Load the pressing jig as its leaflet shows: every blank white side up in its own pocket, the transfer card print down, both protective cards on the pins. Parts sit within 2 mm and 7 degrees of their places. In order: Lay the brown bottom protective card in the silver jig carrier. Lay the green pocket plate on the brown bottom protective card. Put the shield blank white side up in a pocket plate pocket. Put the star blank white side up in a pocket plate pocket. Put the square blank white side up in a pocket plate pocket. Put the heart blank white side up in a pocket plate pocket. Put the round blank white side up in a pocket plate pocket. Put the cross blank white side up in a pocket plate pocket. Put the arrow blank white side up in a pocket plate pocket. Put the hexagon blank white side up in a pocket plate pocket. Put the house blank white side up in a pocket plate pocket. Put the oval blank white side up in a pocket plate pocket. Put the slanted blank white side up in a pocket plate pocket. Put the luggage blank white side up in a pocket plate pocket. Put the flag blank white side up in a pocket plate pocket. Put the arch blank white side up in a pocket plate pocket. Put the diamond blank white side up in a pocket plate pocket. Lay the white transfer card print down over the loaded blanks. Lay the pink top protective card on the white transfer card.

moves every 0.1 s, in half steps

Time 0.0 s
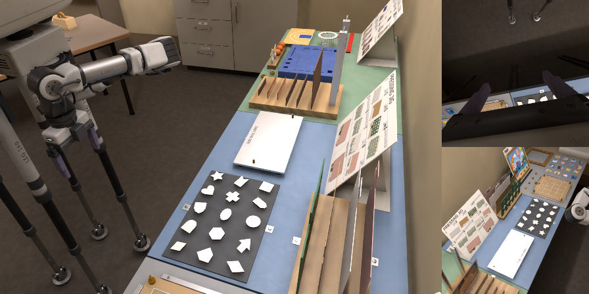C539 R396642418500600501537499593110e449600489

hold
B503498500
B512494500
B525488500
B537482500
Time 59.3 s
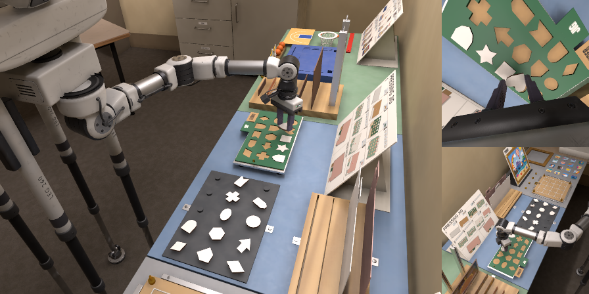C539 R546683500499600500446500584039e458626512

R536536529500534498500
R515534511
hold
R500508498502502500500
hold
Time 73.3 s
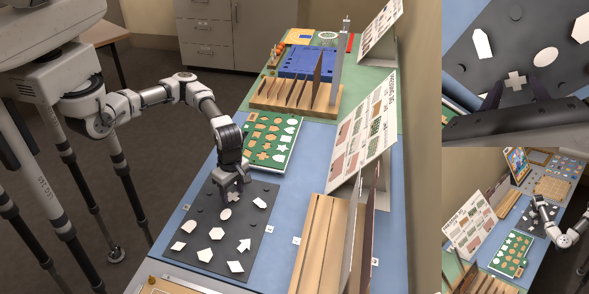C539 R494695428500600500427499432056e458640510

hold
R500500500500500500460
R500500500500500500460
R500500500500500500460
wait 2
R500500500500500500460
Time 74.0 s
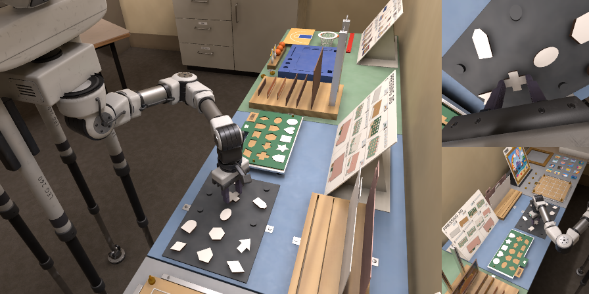C539 R494695428500600499427499432043e458640510

R500500500500500500490
R500500500500500500490
R500500500500500500490
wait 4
R500486500
R500470502
R505450510500496500500
R518440528500492500500
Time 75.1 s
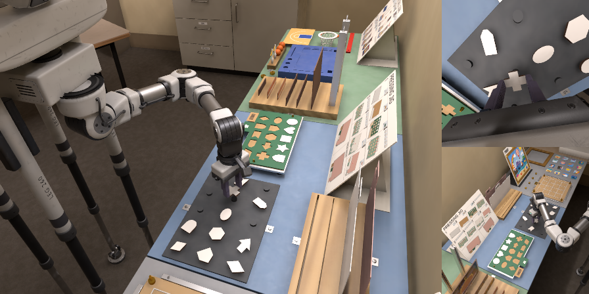C539 R495688429500600499428500431043e458637511

R539454560500482502500
R556478589500474502500e463492529
R567492604500470500500
R569496606500468498500
R569496608502468498500
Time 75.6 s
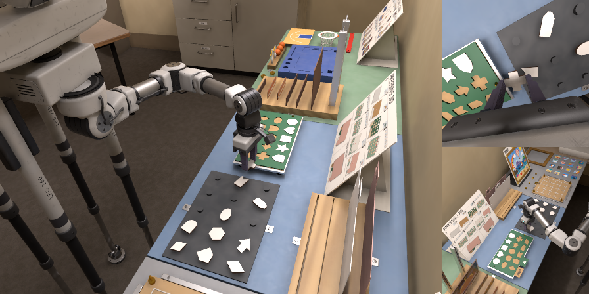C539 R511683453499600499447499415043e449634518

R565500604502468500500
R557512587500474500500
R542526566500480498500
R525534536
R509532513502496500500
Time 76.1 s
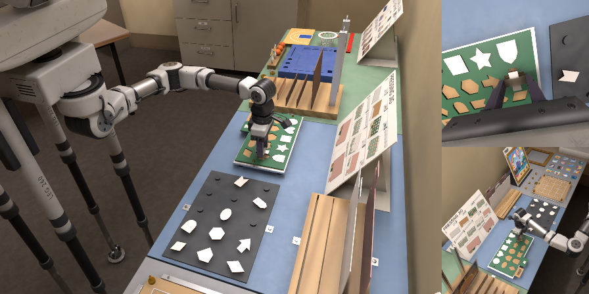C539 R522688471500600499463499407043e446634520

R502520500
R500508500
hold
hold
R498502500500500498500e498510500
R498506500
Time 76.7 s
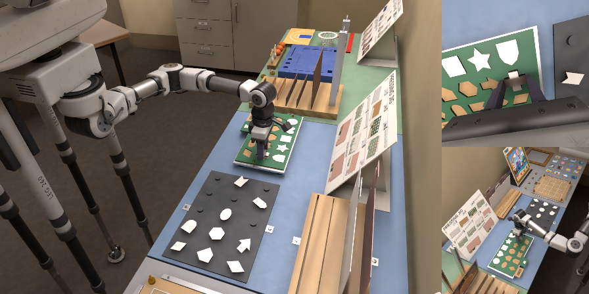C539 R522690471500600500463500407043e446636520

R498508500
R500506500
R500504500
hold
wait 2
R500500500498500500510
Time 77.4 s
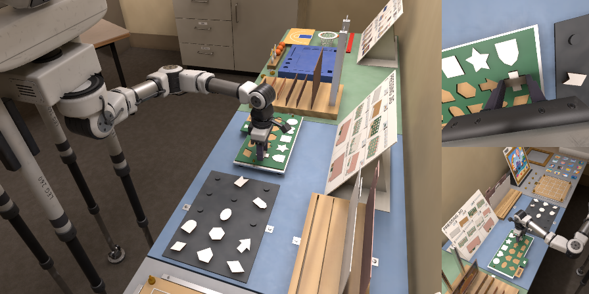C539 R522691471500600500463500407043e446637520

R500500500498500500505
R500500500500500500500
hold
hold
hold
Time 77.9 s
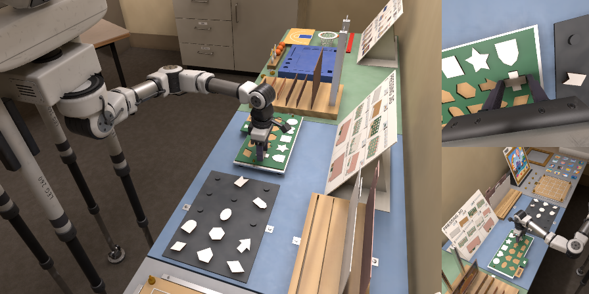C539 R522691471500600499463499407048e446637520

hold
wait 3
R500484498
R499468488500496500497
R490460455504484498497
R481466420508472497500
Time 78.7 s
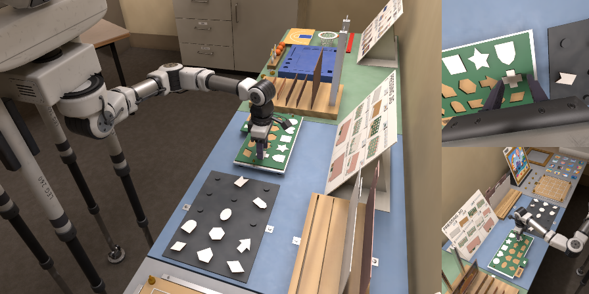C539 R521686467501600500468500405048e447634519

R472480389512462497500
R469494373512456495500
R467500367513452493495e578468439
R465500366511452493492e583466423
R463500366511452493500
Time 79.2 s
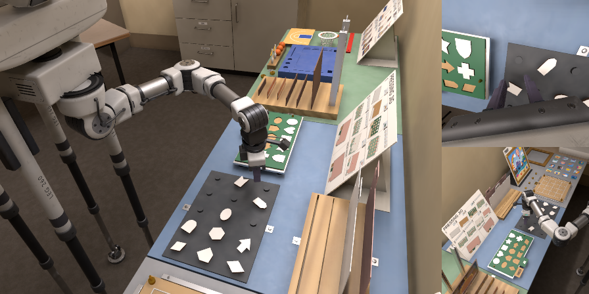C539 R513683435504599513507512401037e465627505

R463502366511452491500
R465500366511452489500
R465500366511454487495
R465500366511454485500
R465502370511454485500
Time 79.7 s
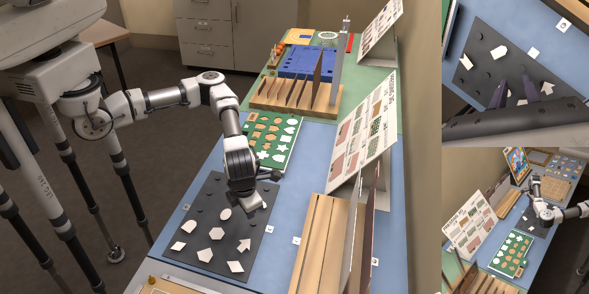C539 R504683400506597525548519415032e485626474

R469520391509462487500
R477538418505472490500
R488544455503484494500
R497540484500494498497
R500524498500498500497
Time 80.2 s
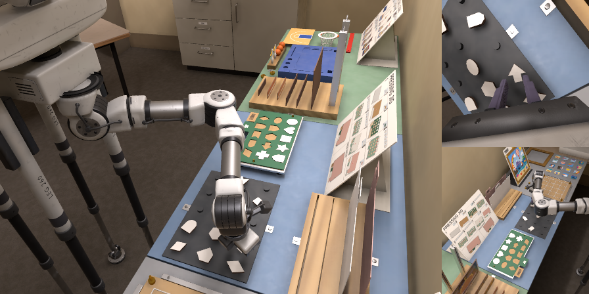C539 R499691382507594532567519429032e490629453

R500508502500500500497
R500500500
hold
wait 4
R500500502
hold
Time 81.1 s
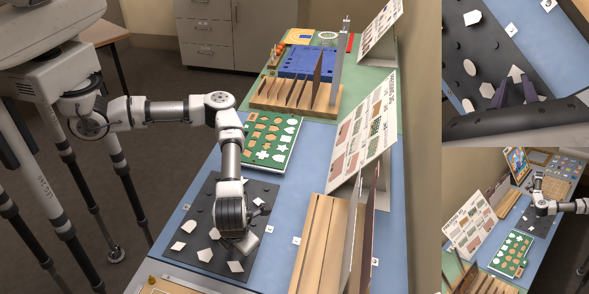C539 R499692382507594532567519429029e490630453

hold
hold
R500510498498500500497e500498500
R502518498e500494498
R502518500e502484498
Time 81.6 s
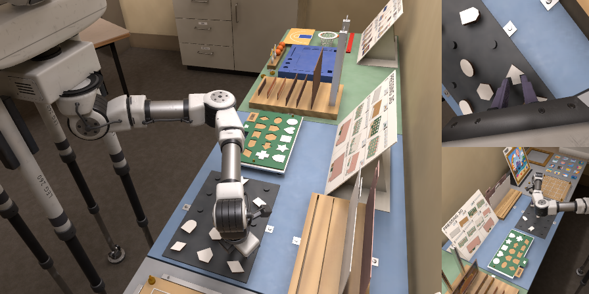C539 R499695382507595531567519428026e490629453

R500512500e501484494
R498506500e501494494
Re500494498
hold
R502498500500500500474
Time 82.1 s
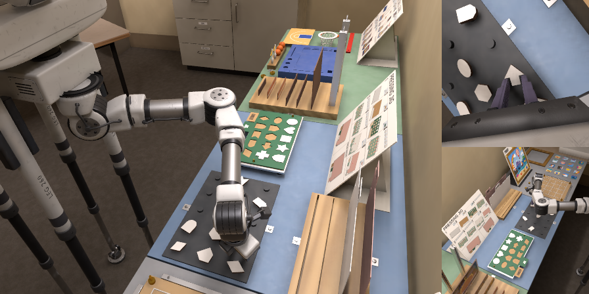C539 R499696382507595531567519428026e490627452

hold
hold
hold
hold
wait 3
R500484500e502474498
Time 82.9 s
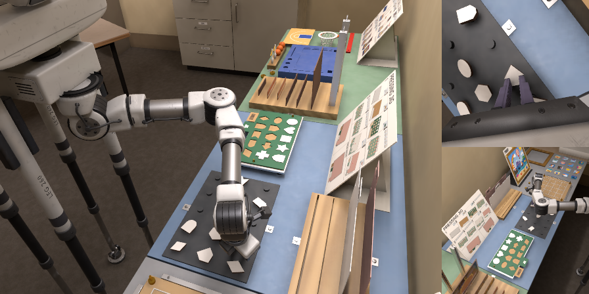C539 R499696382507595532567519428017e490627452

R500464502500502500500e502450502
R505442516500512504500e496444520
R511432535497524508500e490430541
R520454568497546516500e481438577
R528476595496566522500
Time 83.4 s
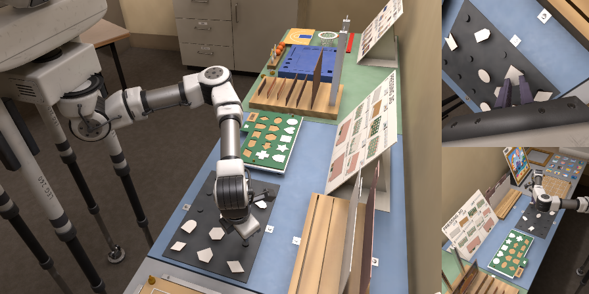C539 R502683389508595529552521417017e488612461

R531498609498574524500
R533500609498576522500
R533500609496578520500
R531500609496578520500
R531498609496578520500
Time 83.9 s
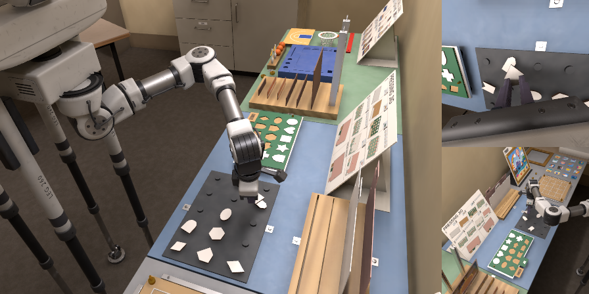C539 R510683418505598521483522404017e477610489

R531498609494578518500
R531498609495578516500
R531500609495580514500
R531500609495580514500e438516565
R531498609493580511500e441514555
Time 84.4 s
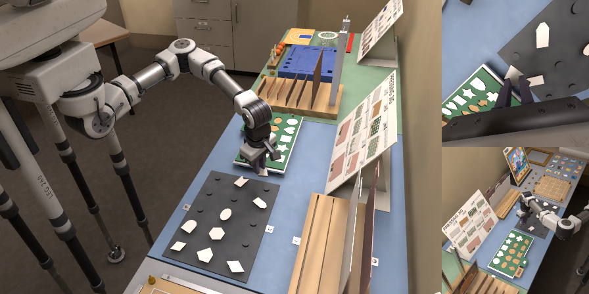C539 R517683447503599512421510439017e460611509

R531498609493580511500e446510545
R530498611493580509500e451510538
R531500609493580507500e457516532
R529502609494580505500
R525510601494574503500
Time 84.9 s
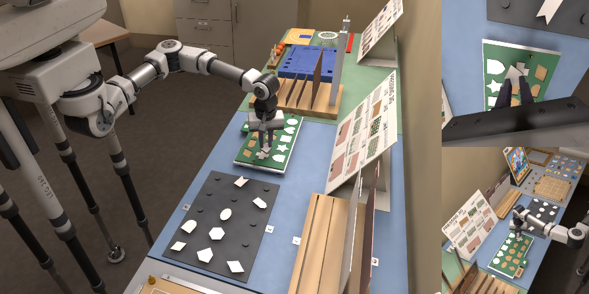C539 R525682475500600504400500506017e448615519

R523524584494562503500
R516532552498538502500
R506534521500518500500
R500522504
hold
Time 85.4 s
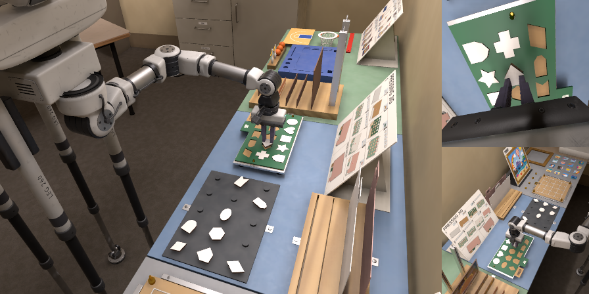C539 R528689488500600501407499536017e446620521

R500502498
hold
hold
hold
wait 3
R500502500500500502500
